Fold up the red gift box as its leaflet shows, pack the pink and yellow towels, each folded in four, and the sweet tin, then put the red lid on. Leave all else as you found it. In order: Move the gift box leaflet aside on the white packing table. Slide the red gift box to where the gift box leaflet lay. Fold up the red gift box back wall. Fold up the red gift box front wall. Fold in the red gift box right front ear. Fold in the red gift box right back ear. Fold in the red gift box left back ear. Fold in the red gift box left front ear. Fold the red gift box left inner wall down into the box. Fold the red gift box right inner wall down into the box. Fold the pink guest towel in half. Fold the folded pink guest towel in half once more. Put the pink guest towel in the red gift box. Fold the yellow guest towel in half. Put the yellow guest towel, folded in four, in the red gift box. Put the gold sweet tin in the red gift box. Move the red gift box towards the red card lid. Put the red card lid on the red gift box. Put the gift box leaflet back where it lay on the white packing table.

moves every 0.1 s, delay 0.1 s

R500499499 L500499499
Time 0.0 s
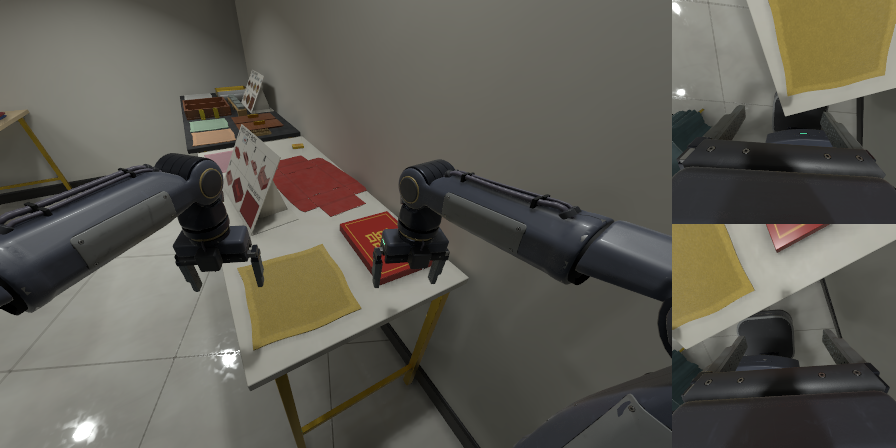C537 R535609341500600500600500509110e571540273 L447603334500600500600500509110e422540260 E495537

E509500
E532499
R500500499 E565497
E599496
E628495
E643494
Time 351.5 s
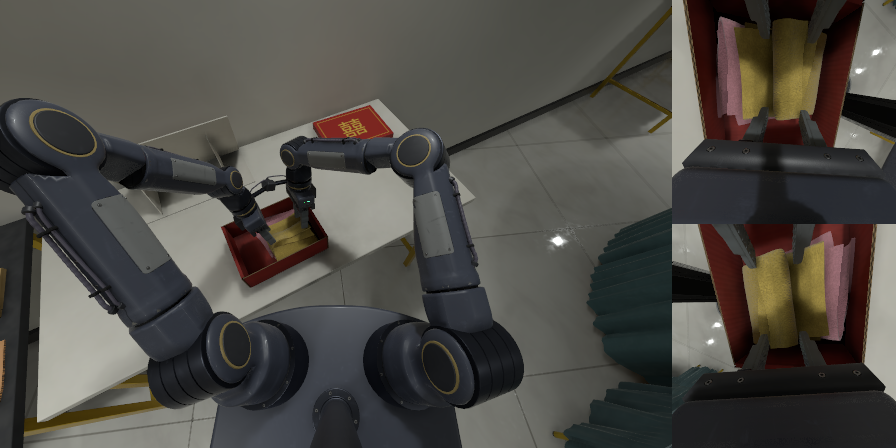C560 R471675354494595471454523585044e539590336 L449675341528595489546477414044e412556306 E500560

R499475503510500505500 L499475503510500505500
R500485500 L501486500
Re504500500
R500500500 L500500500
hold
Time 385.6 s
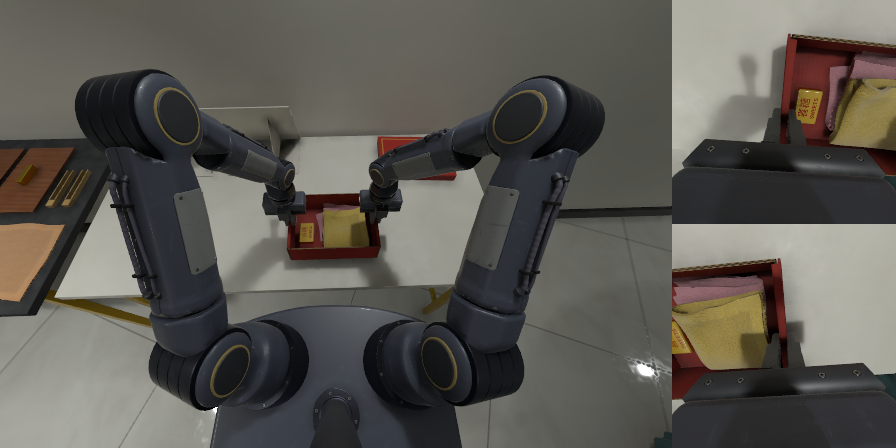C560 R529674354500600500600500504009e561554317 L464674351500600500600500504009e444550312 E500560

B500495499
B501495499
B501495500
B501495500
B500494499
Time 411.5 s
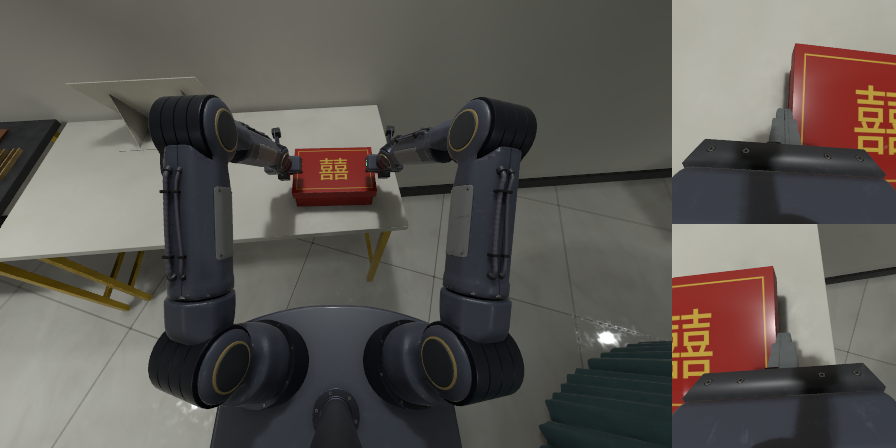C560 R534677407492586550600505506000e556568328 L459676405504586551600495501000e448565326 E500560

R500500499 L498501499
R503499500 L496500499
R505495500 L495495499
R505485500 L495484499
R502476501 L498475501
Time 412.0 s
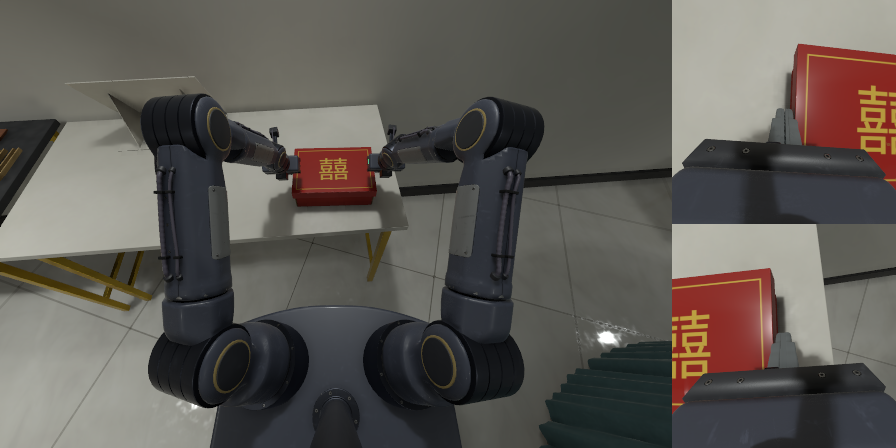C560 R535676407491586550600506507000e558568327 L457676404505586550600494500000e446565325 E500560

R496477502 L504477502
R490486501 L510486502
R482495501 L517495502
R479500501 L521500503
R484506500 L517506501
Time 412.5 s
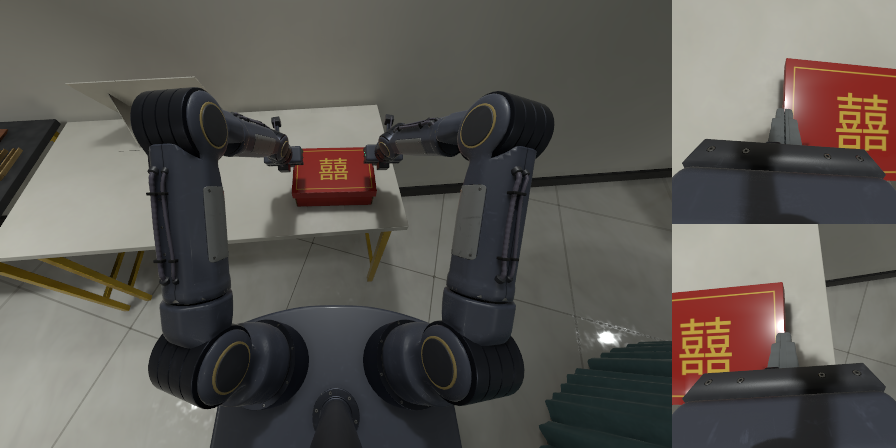C560 R530668408491586549600506507000e558564325 L462668406505586550600494500000e447561322 E500560

R491509499 L509509500
R497508499 L502508499
R498505499 L501505499
R500504499 L500503499
R500505498 L500504499
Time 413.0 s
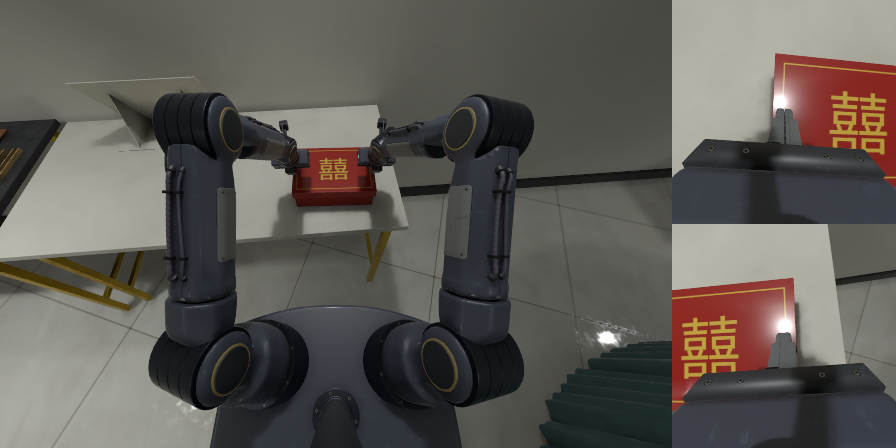C560 R527671409491586550600506507000e553566327 L465672406505586550600494500000e451563324 E500560

hold
hold
R500506498 L500505499
R500508498 L500507499
R500509498 L500508499
R500511498 L500510499
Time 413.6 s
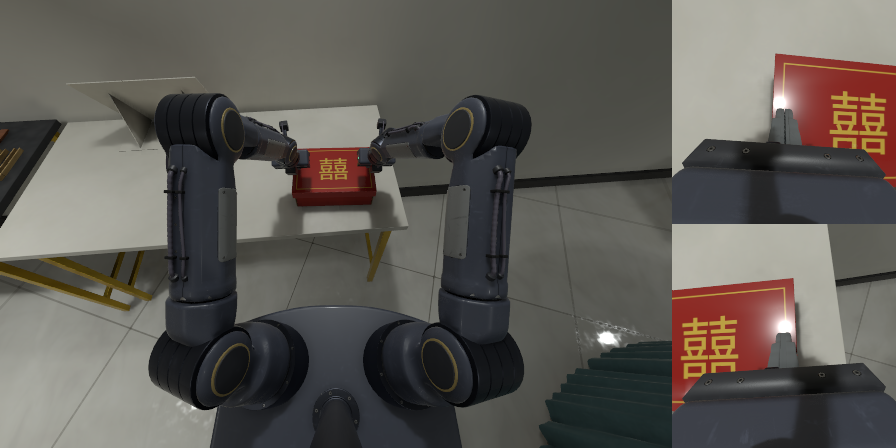C560 R527672410491586551600506507000e553567328 L465672407505586551600494500000e452564325 E500560

R500512498 L500511499
R500513498 L500512499
hold
L500512499
hold
hold
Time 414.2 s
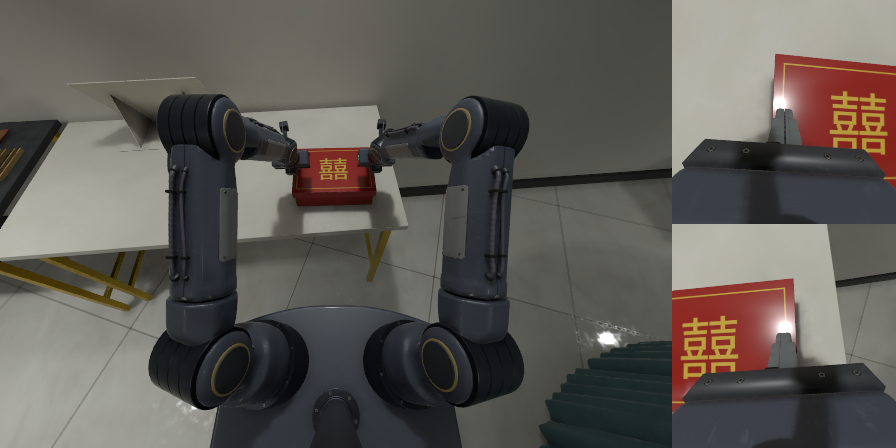C560 R527672410491585551600506507000e552567329 L465672408505586552600494500000e452564326 E500560

R501505497 L500504498
R501497496 L499496497
R502489495 L499488496
R504482492499500500540 L498480495500499499540
R514481476497500499540 L499476497500493496540
R525487459494500499540 L499477501500487493540
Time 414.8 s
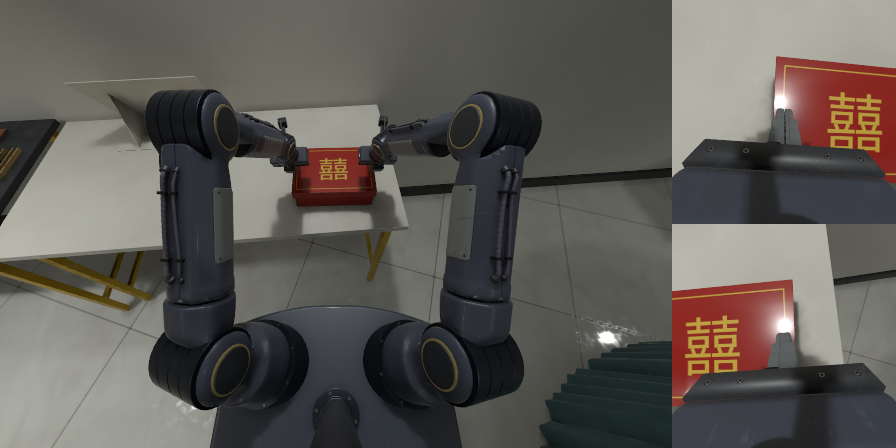C560 R528668407491587549600506507000e555564324 L465668405505586550600494501000e451560322 E500560

R533490449492501499540 L499477505499483491540
R534491447492501499540e531478473 L499477505499483490540
R533491447491501499538 L498479504500483491530
R533491448491501499500 L498479504500483491500
R534491447491501499500 L499477504499482491500
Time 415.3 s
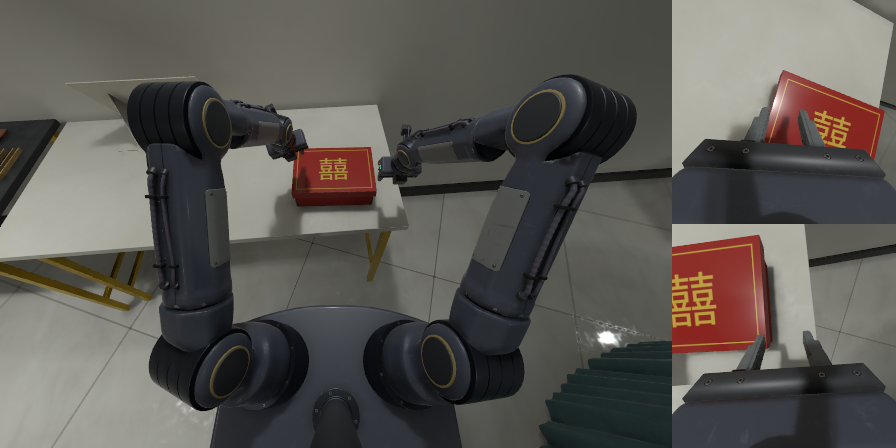C560 R542662384493592539600505505061e568551312 L464657408504586551594480527048e451556318 E500560

R533491447492500498500 L498478504499482490500
R533491447491500498500 L498478504500483491500
R533491447491501499500 L497478504500483491500
R532491448491501499500 L498478504500483491500
R533490448492501499500 L499478504500483490500
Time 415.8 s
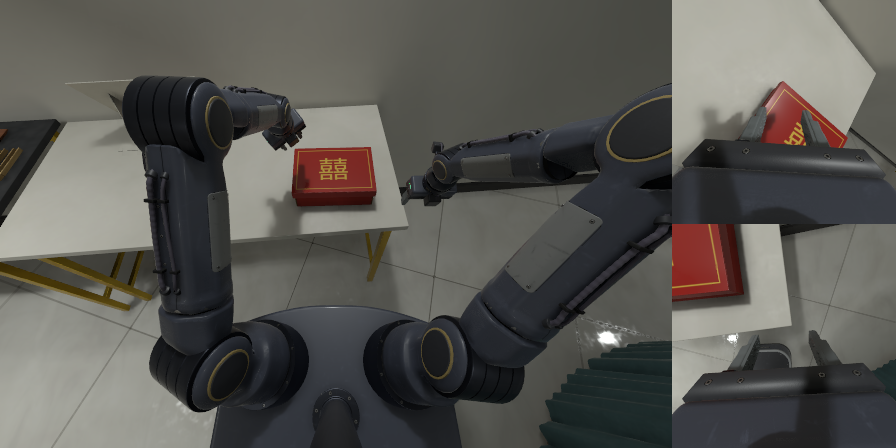C560 R560658358496597525600503503070e579543294 L463646410502586551577466554049e454552315 E500560

R533490447491501499500 L498478503499482490500
R533490447491501499500 L498478503499482491500
R533490447491501498500 L498478504500483491500
R533490447492501498500 L498478504500483491500
R532490448492501499500 L498478504500483491500
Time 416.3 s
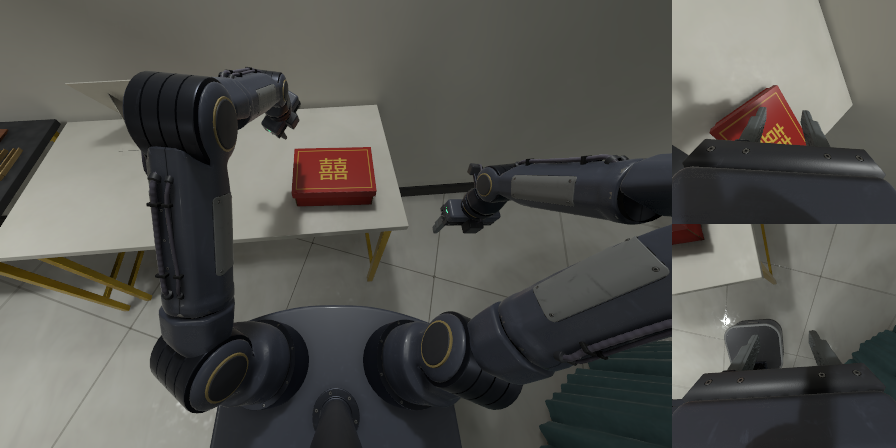C560 R576653332498599511600502501070e583536273 L463635413501586551550456575049e456550312 E500560

R530491451492501499500 L498478504499482490500
R519494469494500499500 L498478504499483490500
R508497487 L497477504500483491500
L498478504500483491500
L498480504500484491500
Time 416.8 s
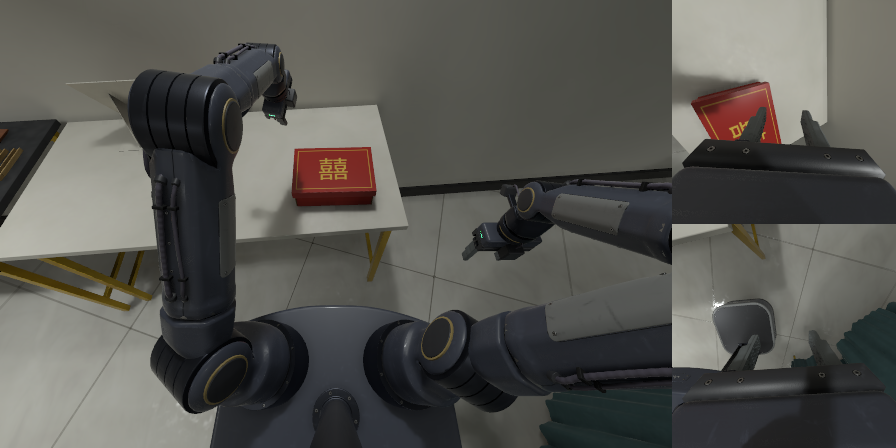C560 R588650314500600500600500501070e580533261 L462623415500587550517451585049e459549311 E500560

L498487502500489494500
L499494500
hold
hold
hold
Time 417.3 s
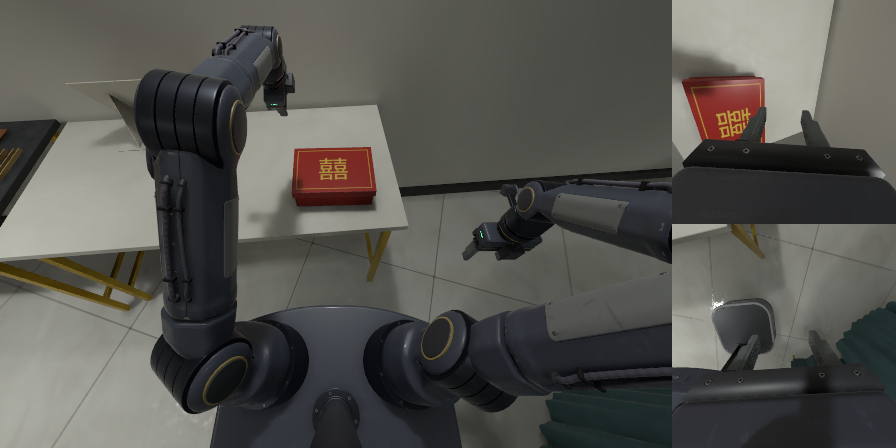C560 R588650314500600500600500501070e580533261 L462618417500587550499450587049e460549311 E500560

hold
L498500498
L498501498
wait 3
B501502500
B503507501
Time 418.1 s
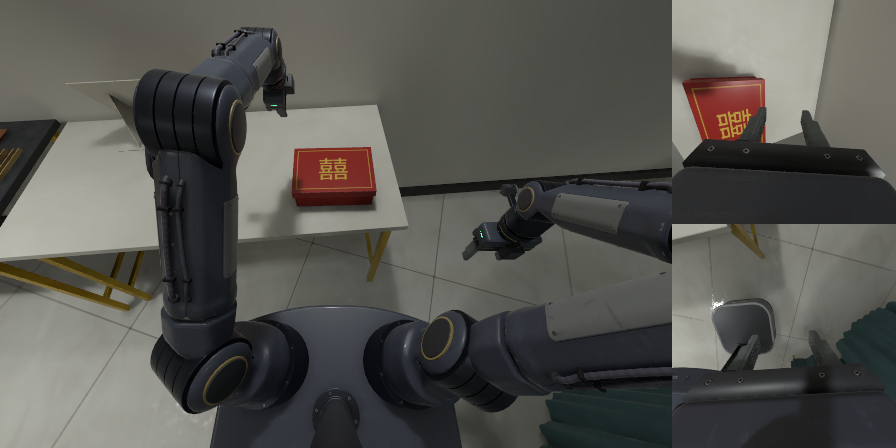C560 R588650314500600500600500501070e580533261 L461618416500587550499450587049e460549311 E500560

B506515502
B510523502
B513531503
B516539504
B518545505
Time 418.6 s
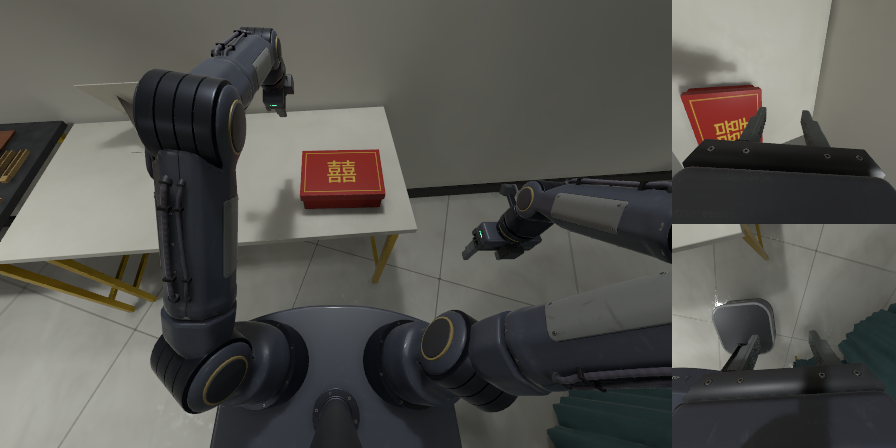C560 R588650314500600500600500501070e580533261 L461618417499587550499450587049e459549311 E500560

B521551505
B524557505
B526561506
B527566507
B528567507
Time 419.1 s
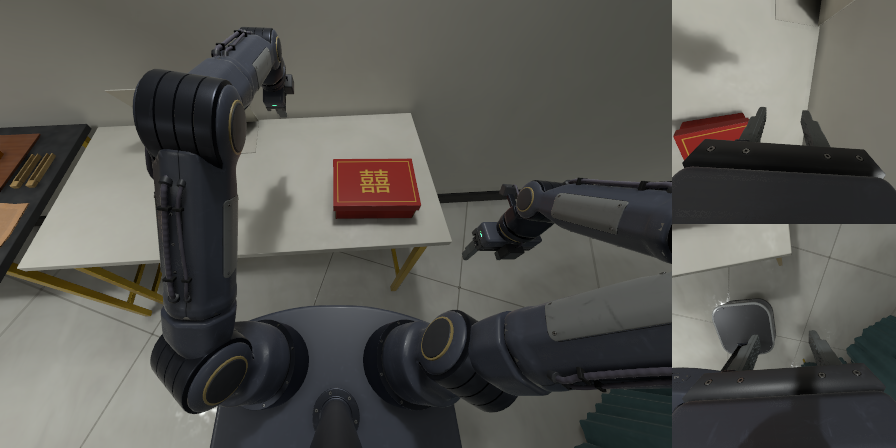C560 R588650314500600500600500501070e580533261 L461618416500587550499450587049e459549311 E500560

B528569507
B529569507
B528569507
B528568507
B527566507
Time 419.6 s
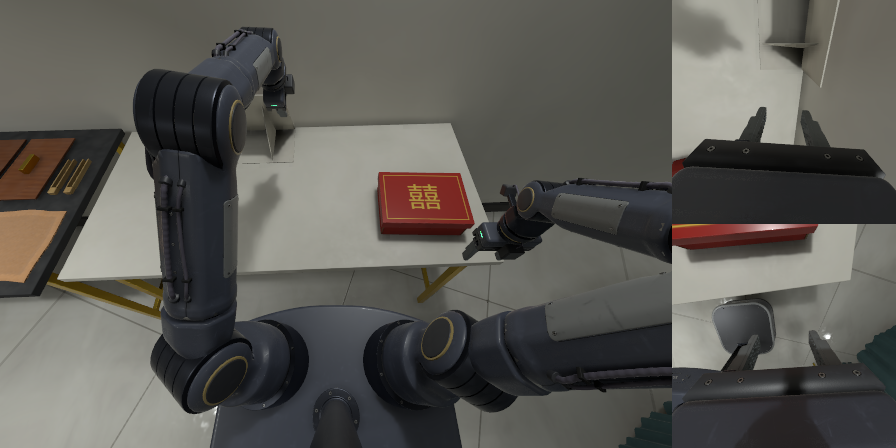C560 R588650314500600500600500501070e581533261 L461618416500587550499450587049e460549311 E500560

B526563506
B525559506
B522553505
R501500498 B520547505
B517541504
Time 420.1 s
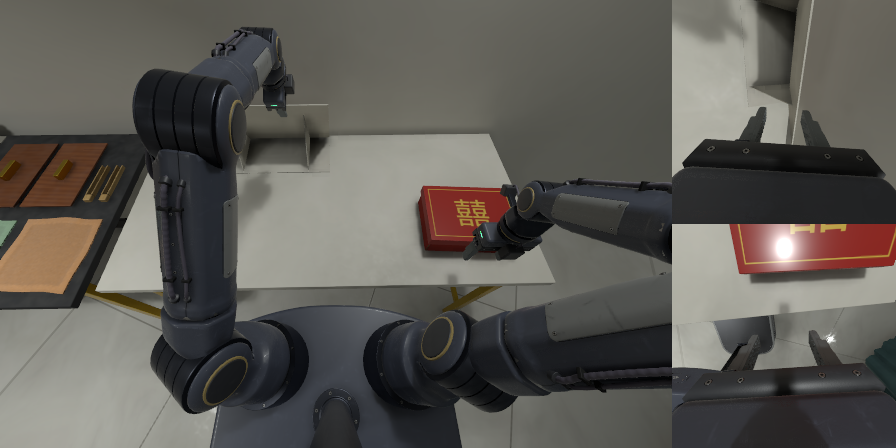C560 R588650314500600500600500501070e578533262 L461618416500587550499450587049e458549311 E500560

B514534504
B511526503
B508518502
B504510501
hold
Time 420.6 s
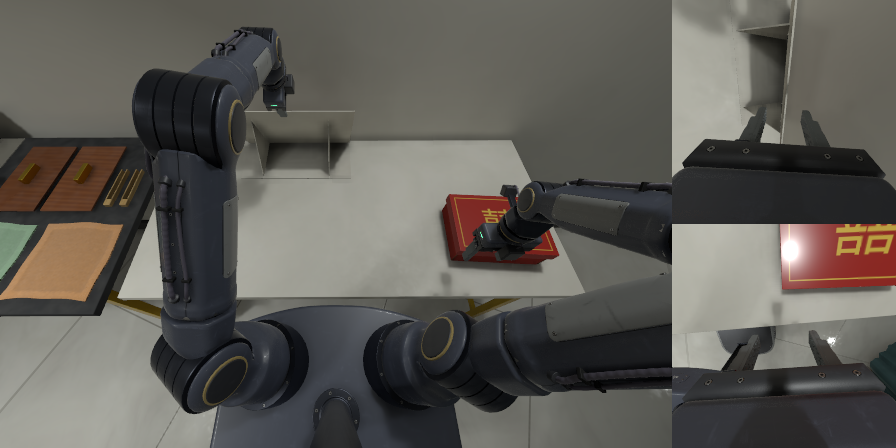C560 R589650314500600500600500501070e581533260 L462618416500587550499450587049e460549310 E500560

hold
hold
hold
hold
hold
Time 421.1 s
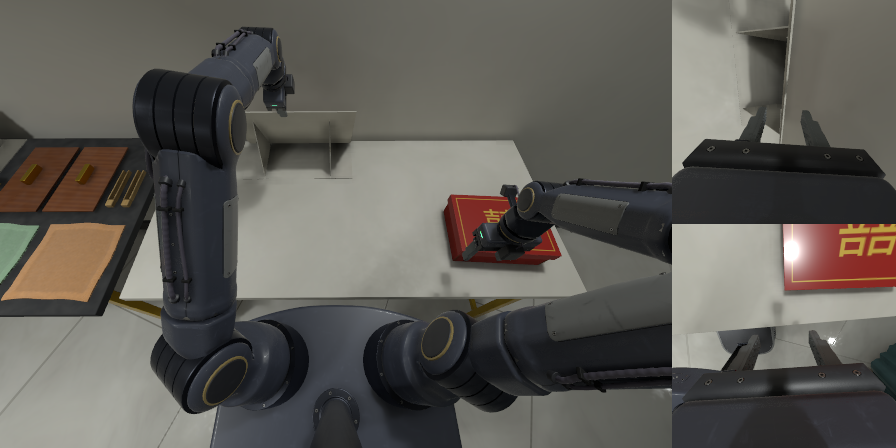C560 R588650314500600500600500501070e580533261 L461618416500587550499450587049e460549311 E500560

hold
L500509506500500500494
L500520512
L501527516
L501525516
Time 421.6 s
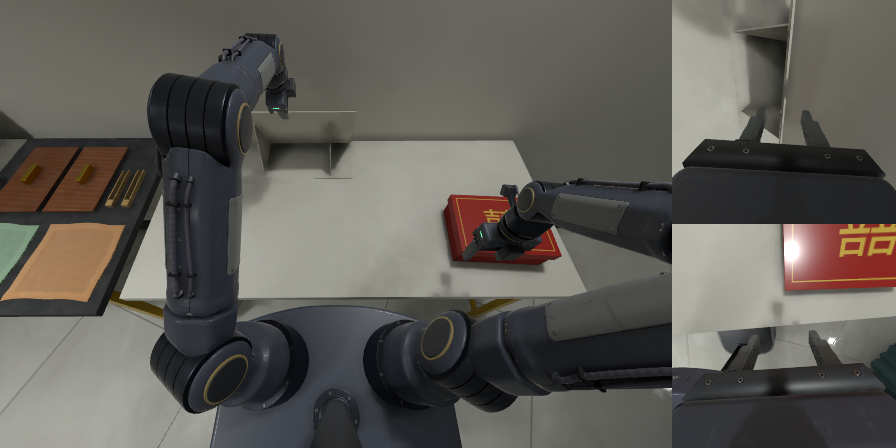C560 R588650314500600500600500501070e580533261 L461624420499587549499451587044e460552314 E500560

L500521513501501500494
L499518511
L499517510500500500494
L500517509
L500511505500500500494
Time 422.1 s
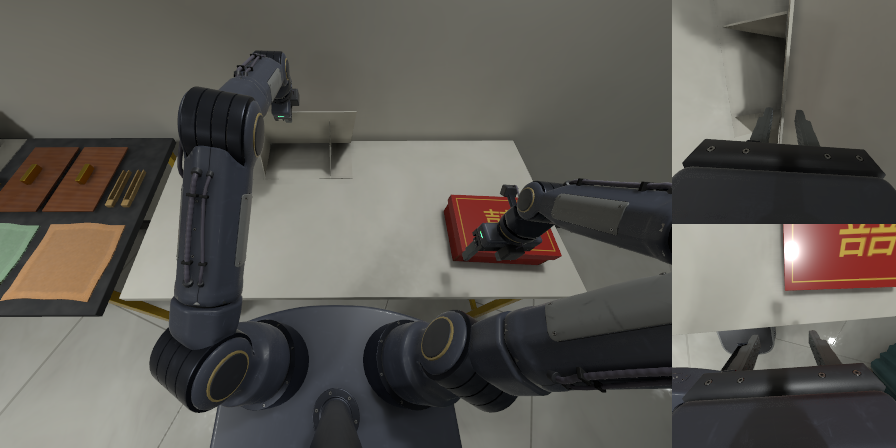C560 R588650314500600500600500501070e580533261 L462634427500587549500451587031e461560321 E500560

hold
hold
hold
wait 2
L499499499500500499494
hold
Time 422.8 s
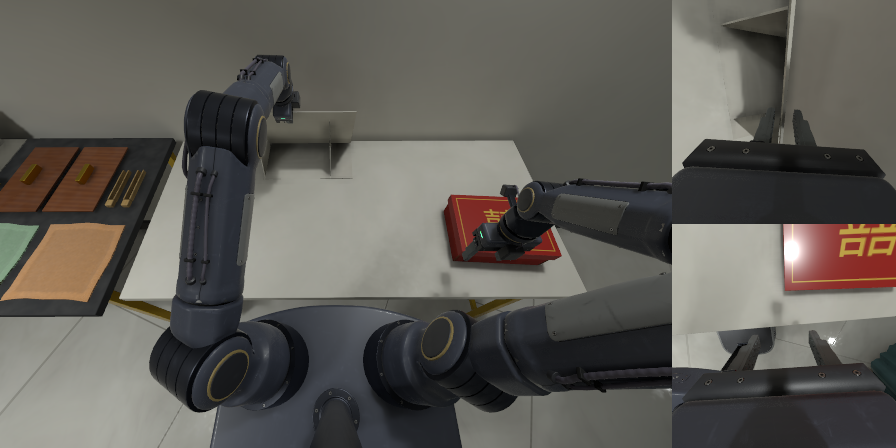C560 R588650314500600500600500501070e580533261 L462636428500587549500451587025e461563323 E500560

hold
hold
L499499499501500500494
hold
L499500499500500500495
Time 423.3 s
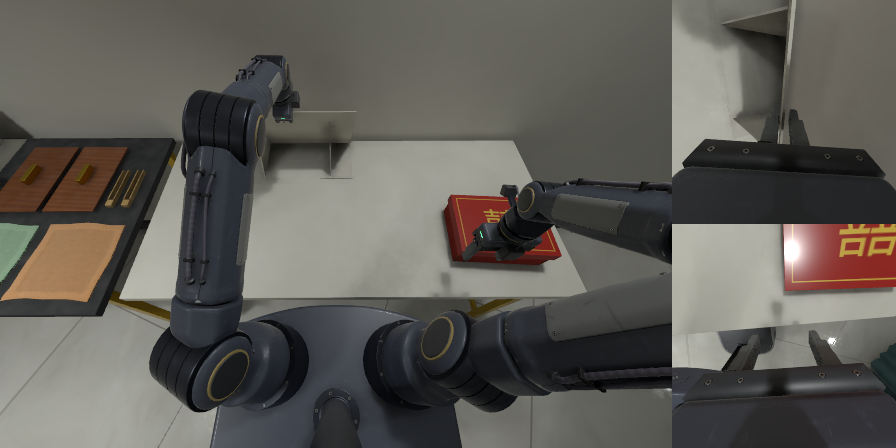C560 R588650314500600500600500501070e580533261 L462636428500587550500450587013e461563323 E500560

hold
L500499499500500500497
hold
L500499498500500500497
hold
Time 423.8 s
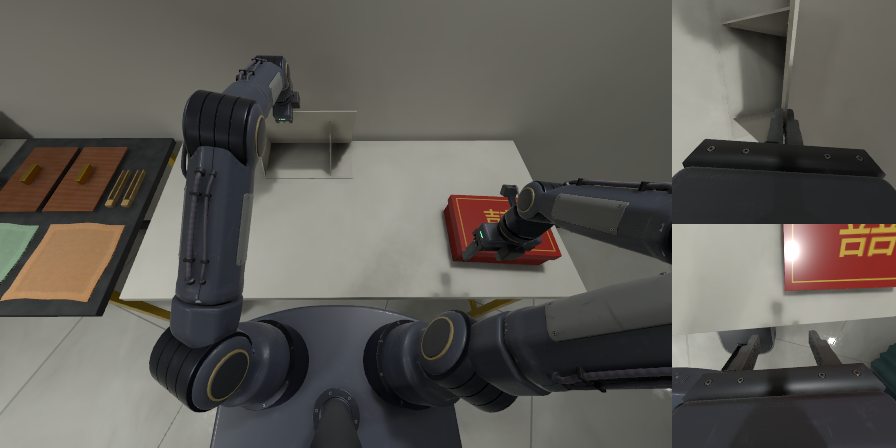C560 R588650314500600500600500501070e580533261 L462637428500587550500450587003e461563323 E500560

hold
L499498499500500500504
hold
hold
hold
hold
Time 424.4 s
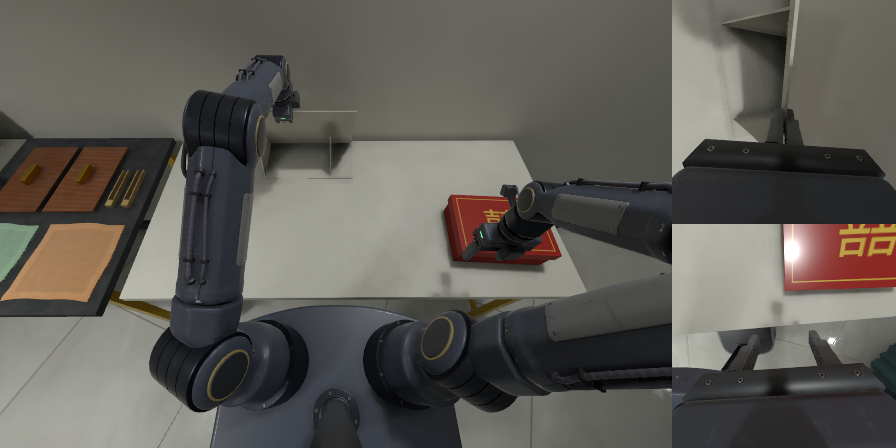C560 R588650314500600500600500501070e580533261 L462637427500587549500451587002e461563323 E500560

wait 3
L499498499
hold
hold
L500494497
L500489495
L500486494
L500486493
L501487486501503500500
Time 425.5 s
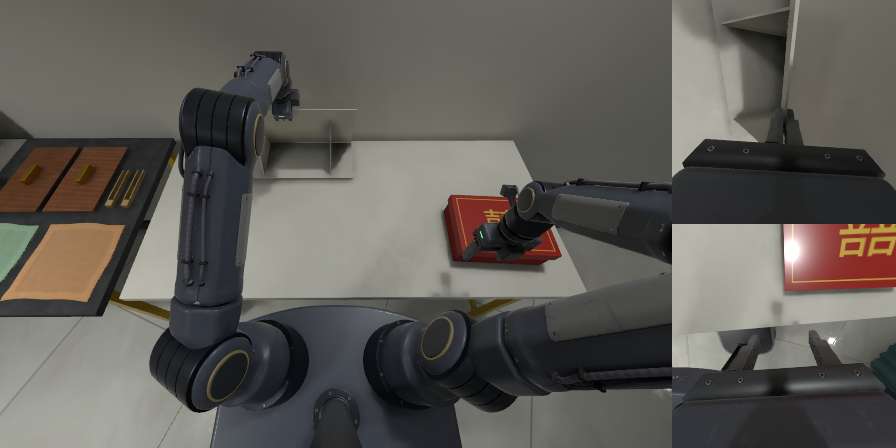C560 R588650314500600500600500501070e580533261 L462634426500587549500451587003e461561322 E500560

L503487478501506500500
L505487473501507500500
L505488473500508500500
L506492476500510500500
L506496479500511500500
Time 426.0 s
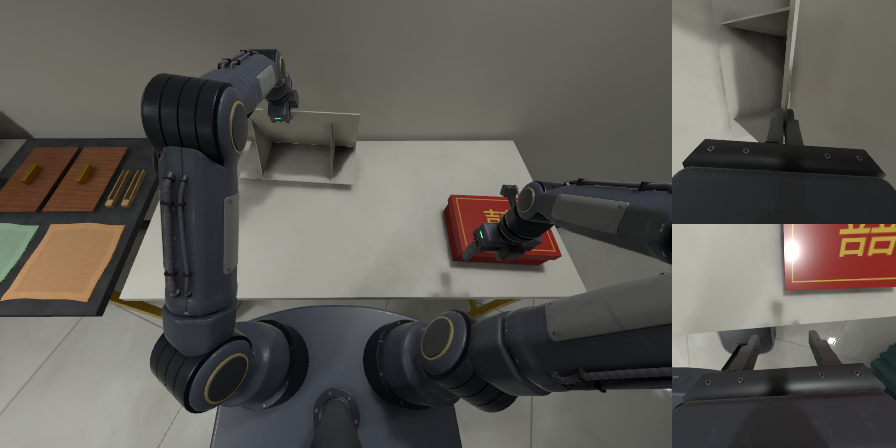C560 R588650314500600500600500501070e580533261 L464628416505587549508450586003e458551313 E500560

L506498480501512500500
L507497480501513500500
L507497480500513500500
L507497480500513500500
L508498483500515500500
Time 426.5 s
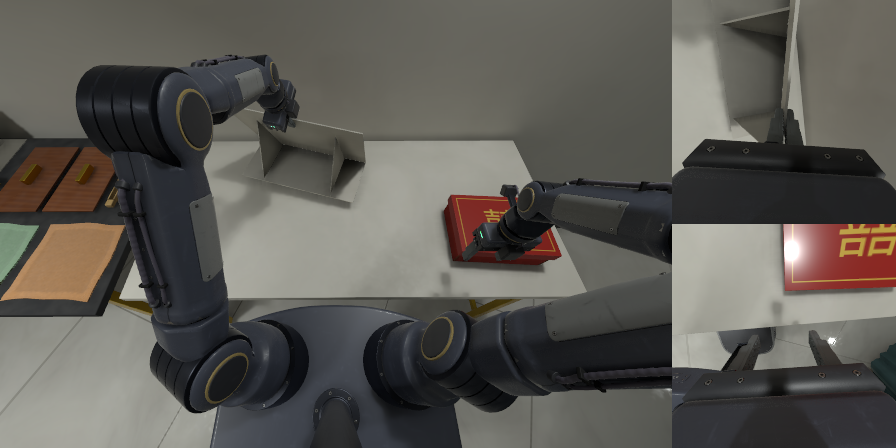C560 R588650314500600500600500501070e580533261 L468627406515587547527450582003e451545307 E500560

L510498486501517500500
L511499488500517500500
L511498488501517500500
L511498487500518499500
L511498487500518499500
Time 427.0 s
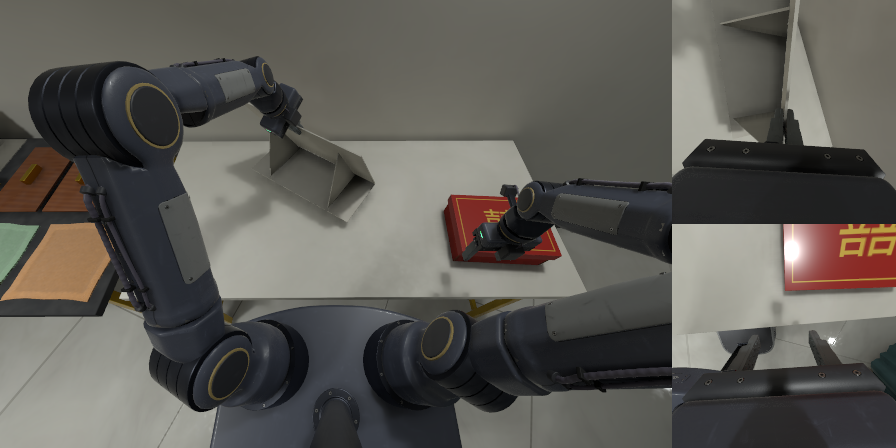C560 R588650314500600500600500501070e580533261 L473627399528587541550451571003e443543305 E500560

L511499487500518500500
L511498487501518500500
L511498487501517500500
L510498487501517499500
L510499487501518499500
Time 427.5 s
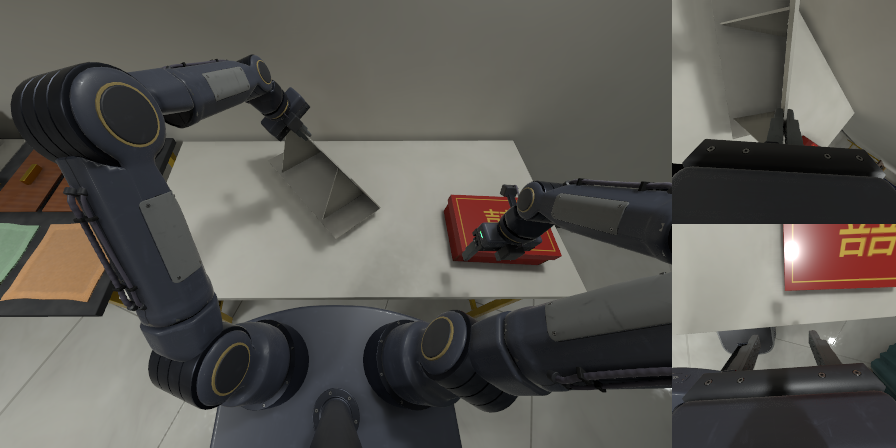C560 R588650314500600500600500501070e580533261 L479627393540587529570451551003e438545306 E500560

L510499486500518499500
L510499486500518500500
L510499486500517500500
L510498487501517500500
L510498486501518499500
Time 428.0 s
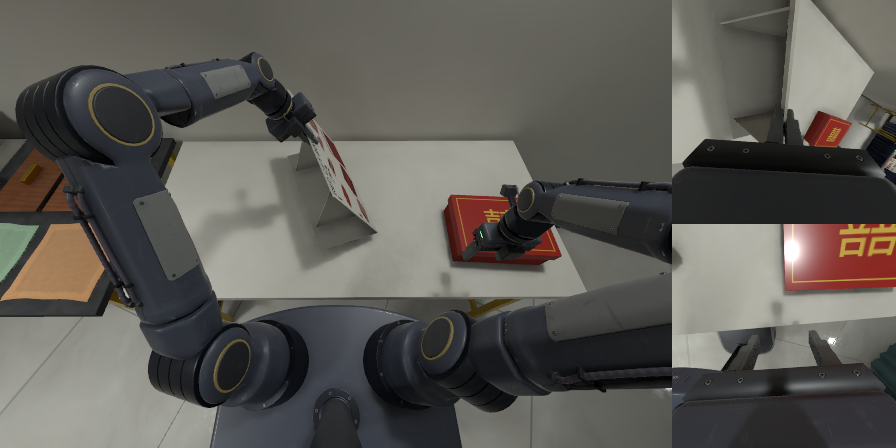C560 R588650314500600500600500501070e580533261 L484627387547587515583451527003e435547308 E500560

L510499486500518499500
L509499487500516499500
L505499492501510500500
L502498496
L500498498500500499500
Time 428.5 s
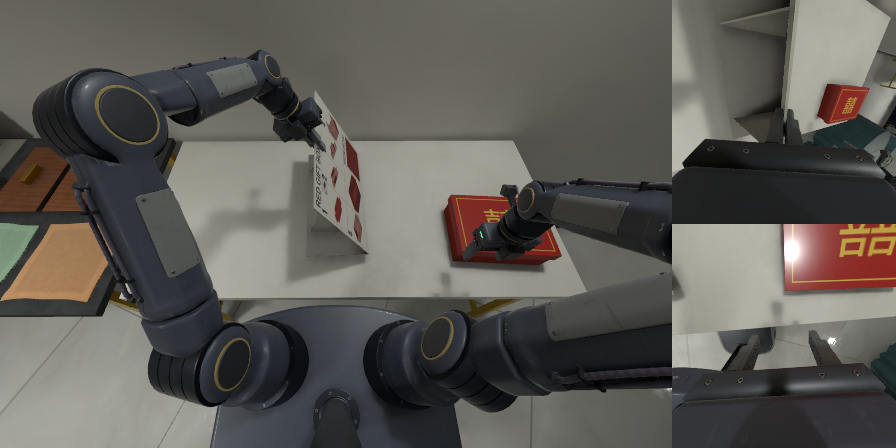C560 R588650314500600500600500501070e580533261 L489627381550587501587450502003e434549310 E500560

hold
L499499499
L499499499500501500500
hold
L502498496500504500500
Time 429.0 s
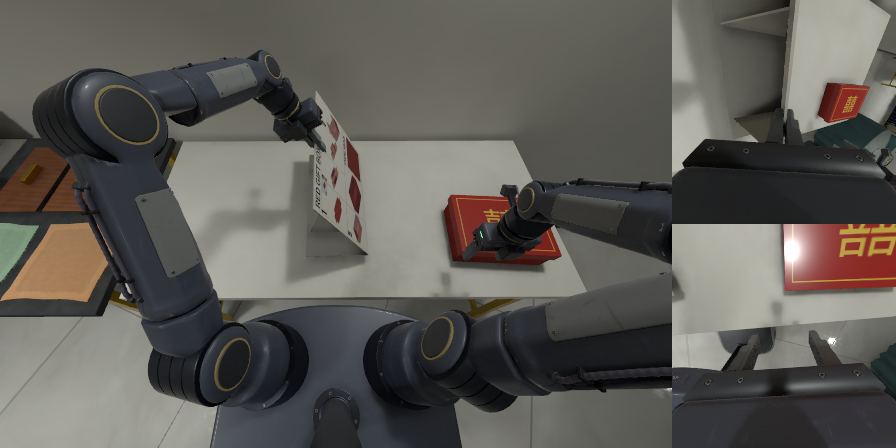C560 R588650314500600500600500501070e580533261 L489627381550587501587450502003e434549311 E500560

L505498492500510499500
L508498488500516499500
L509499487500518499500
L509499486500518499500
L509499487501517499500
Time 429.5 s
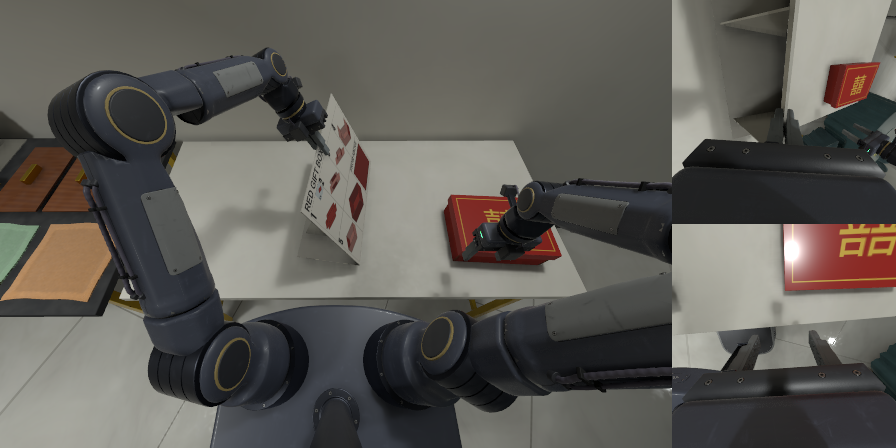C560 R588650314500600500600500501070e580533261 L492627377549587491585450485003e435551313 E500560

L508499488500516499500
L508499488500516500500
L508500488500516500500
L508500488500517499500
L507500489500517499500
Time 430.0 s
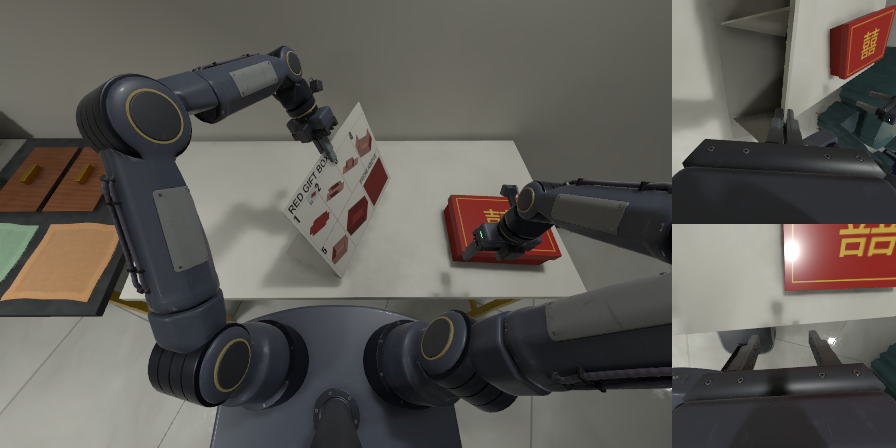C560 R588650314500600500600500501070e580533261 L497627371544587477577451460003e438554316 E500560

L507499489500516499500
L508499489500516499500
L508500489500516499500
L507500489500517499500
L506500489500517500500
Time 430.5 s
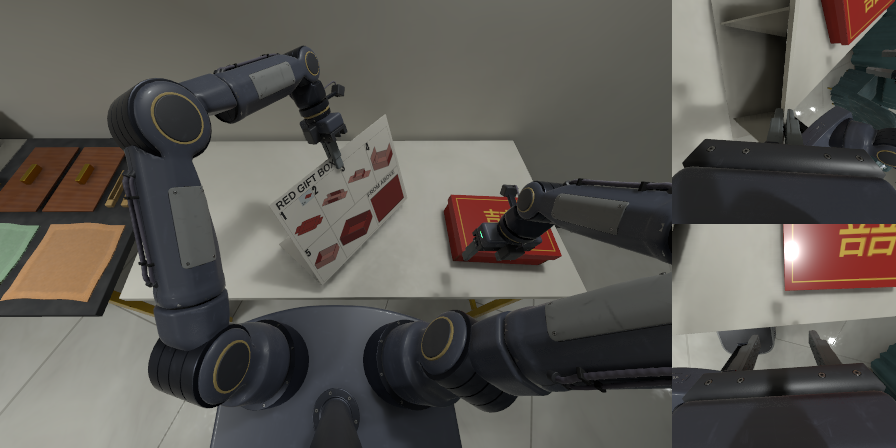C560 R588650314500600500600500501070e580533261 L501628366535587465561450439003e443558320 E500560

L507500489500516500500
L507500489500516499500
L507499489499516499500
L506499489499516500500
L507500489500517500500
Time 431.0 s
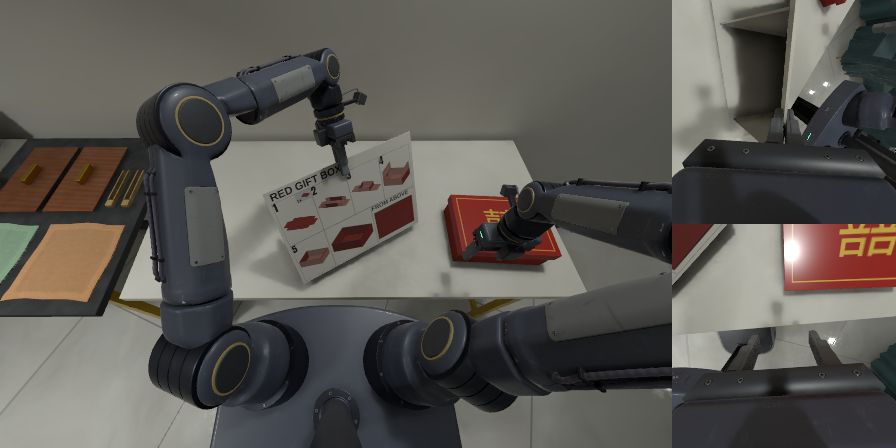C560 R588650314500600500600500501070e580533261 L504628361524587456541450423003e448560323 E500560

L507500489500517499500
L506502490500515499500
L503506493499512500500
L502508494499510500500
L501510496499509500500
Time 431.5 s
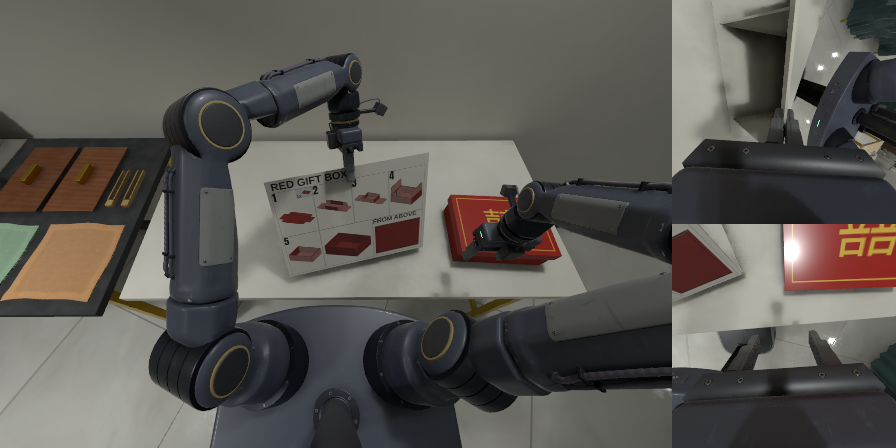C560 R588650314500600500600500501070e580533261 L508630357511587451518450415003e454563324 E500560

L501508497500507499500
L500506497500504500500
L499504498
L499504499
L499504499
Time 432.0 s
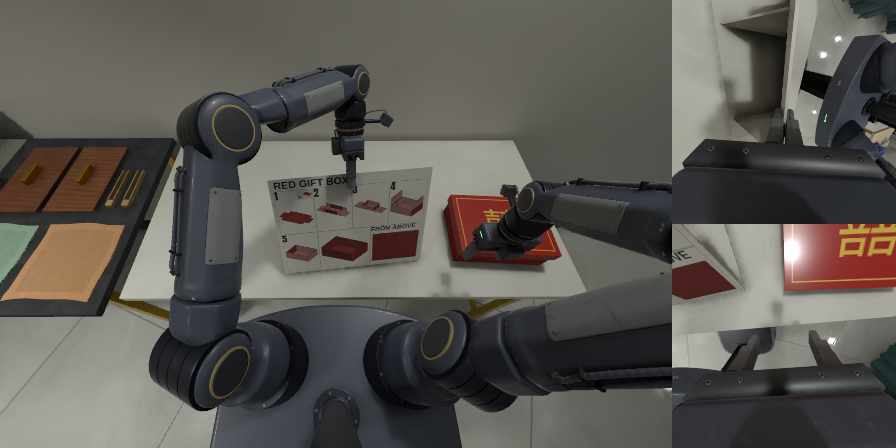C560 R588650314500600500600500501070e580533261 L509634355505587451510450414003e457565325 E500560

L499503499
L499502499
hold
hold
hold
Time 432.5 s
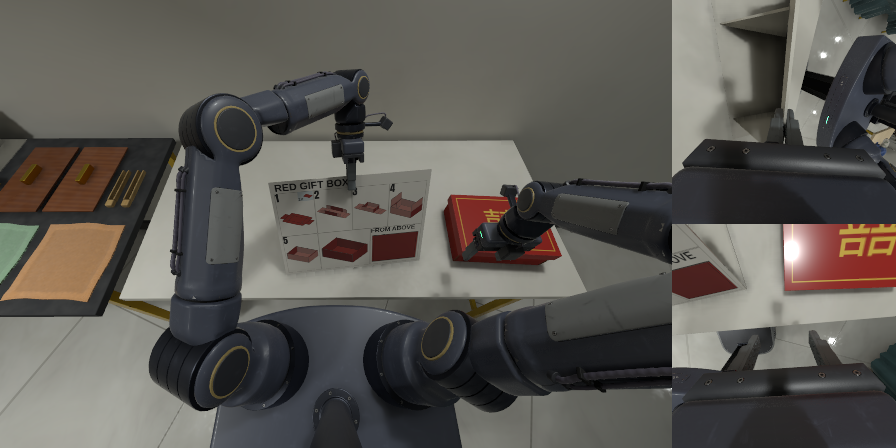C560 R588650314500600500600500501070e580533261 L509636356505587450510450414003e457566326 E500560

L499499498500500500540
L499499498500500500540
L499499499500500500540
L499499499500500500540
L499499499500500500540
hold
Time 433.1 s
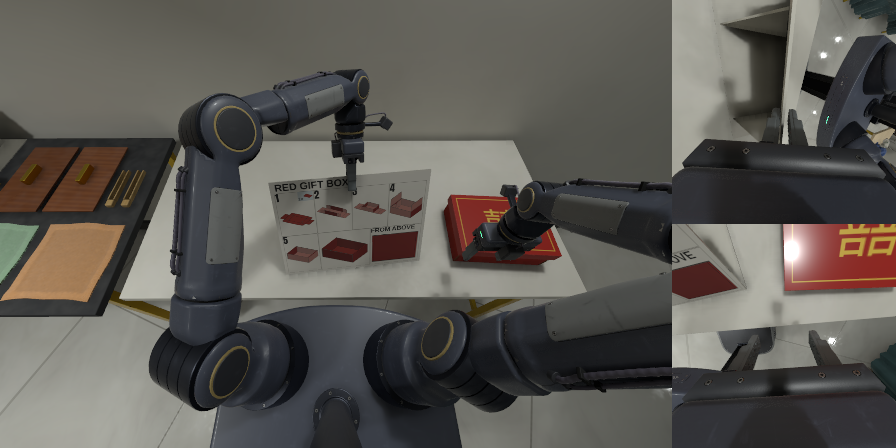C560 R588650314500600500600500501070e580533261 L509636356505587451510450414018e457566326 E500560

hold
hold
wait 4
L498500499
hold
hold
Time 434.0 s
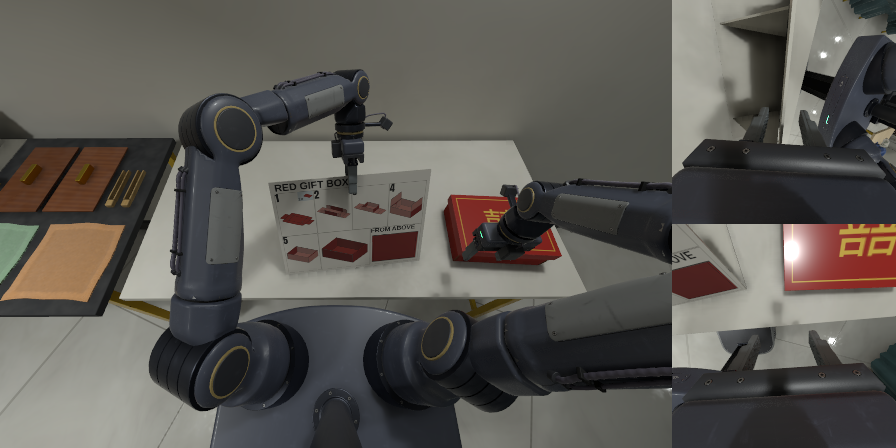C560 R588650314500600500600500501070e580533261 L508636356505587451510450414043e457566326 E500560

hold
L499492503
L498484507
L498480510
L498480510
L499480510
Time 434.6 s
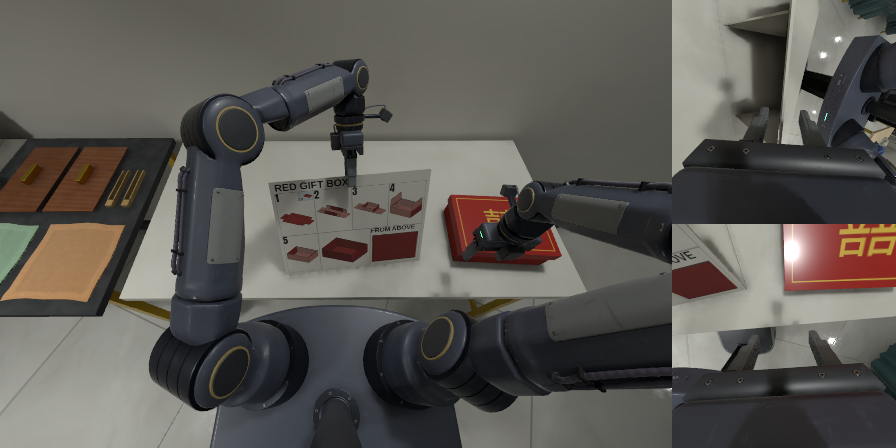C560 R588650314500600500600500501070e580533261 L508631358505587451510450414043e458566326 E500560

L497480508500500500526
L487480503503498501500
L476481497506496502500
L470480493507494502500
L468482491507494502500
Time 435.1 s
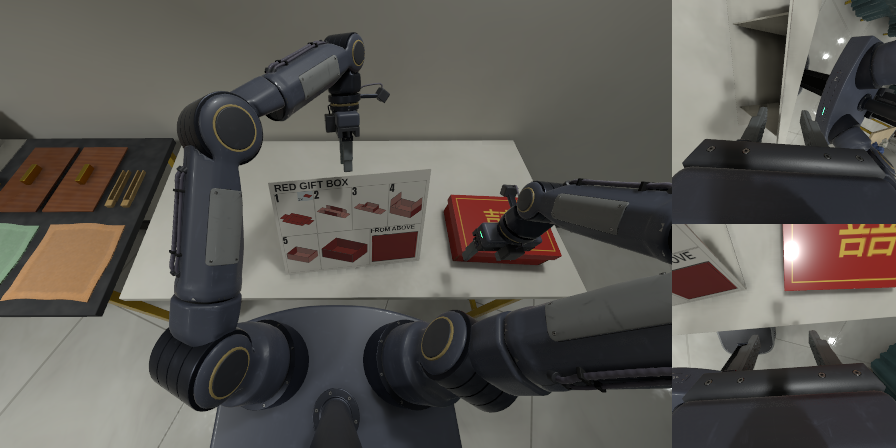C560 R588650314500600500600500501070e580533261 L503622361505589454513454412054e456563324 E500560

L464489486507495502500
L458497479507495502500
L455502475507494502500
L454503474507494502500
L453503474507494503500
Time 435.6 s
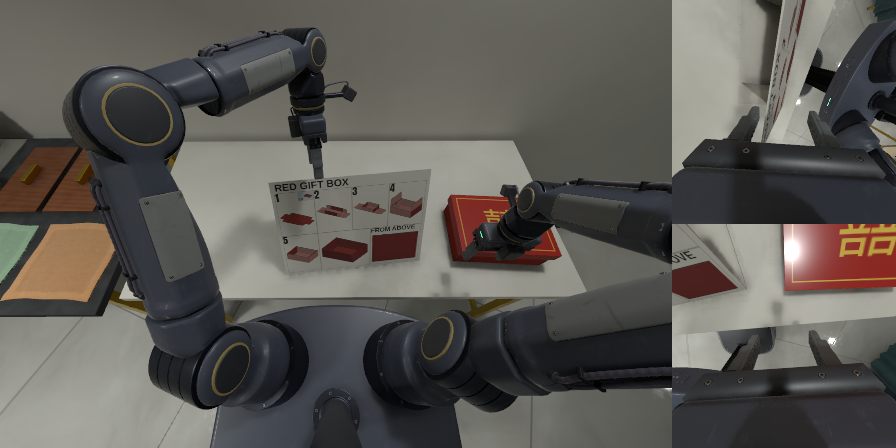C560 R588650314500600500600500501070e580533261 L485618354506594466523466409069e439547309 E500560

L454503474506495503500
L454503474506494502500
L455502474507494502500
L454502474507494502500
L455502474507495503500
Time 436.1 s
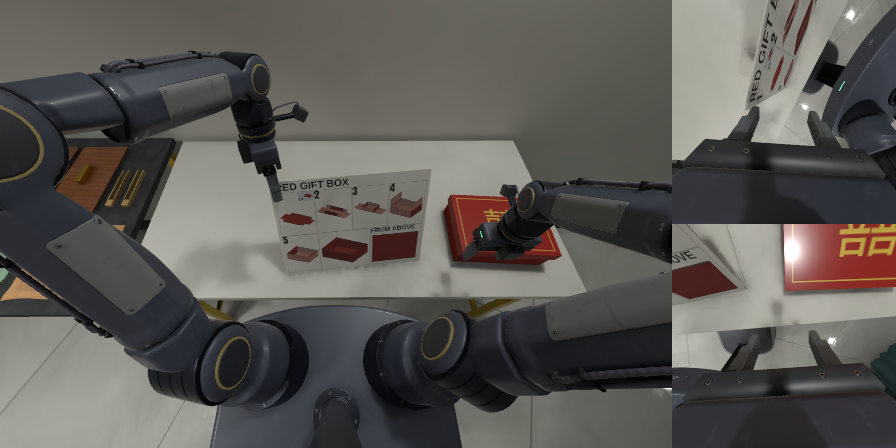C560 R588650314500600500600500501070e581533261 L462620341506598479534478409069e425537287 E500560

L454503474507495503500
L454503474507495503500
L455502474506494502500
L454502474506494502500
L454502474507494503500
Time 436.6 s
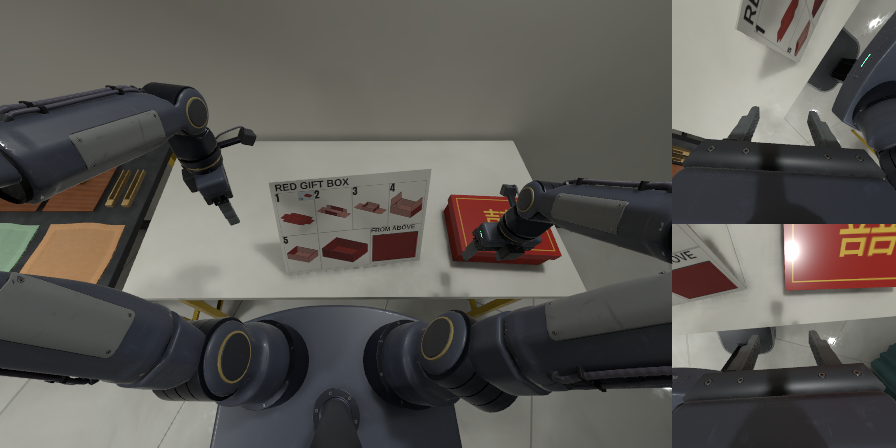C560 R588650314500600500600500501070e581533261 L439621328503600491543491410069e420533263 E500560

L457502476507495503500
L473501484504497502500
hold
hold
hold
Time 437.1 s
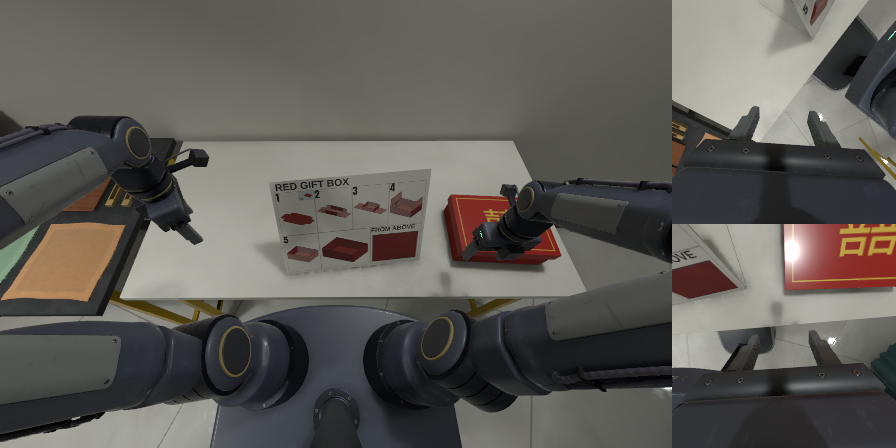C560 R588650314500600500600500501070e581533262 L422622319500600500550500413069e421532247 E500560

hold
hold
hold
hold
hold
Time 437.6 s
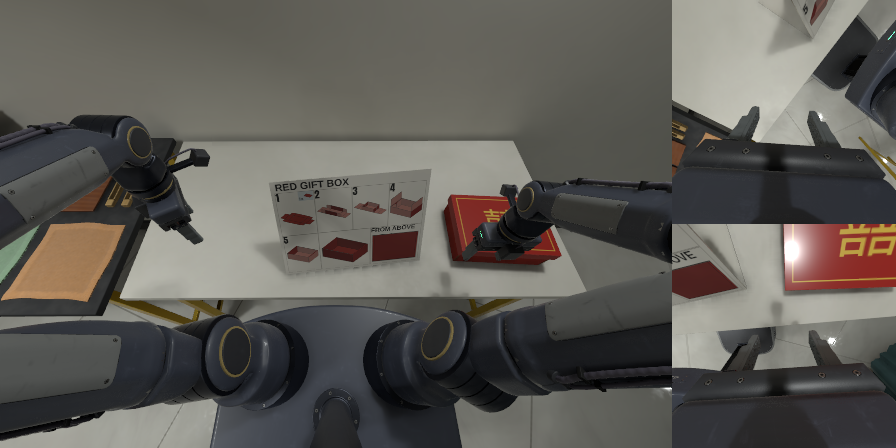C560 R588650314500600500600500501070e581533262 L422622319500600500550500413069e421532247 E500560

hold
hold
hold
